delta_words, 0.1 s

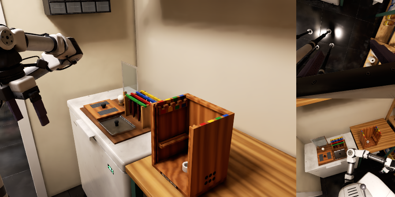R -338 297 598, 15 99 4, 86 -11 -50, 110. Base. Camera 1504, -1 38 93, 100 3 0

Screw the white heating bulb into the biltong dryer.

hold
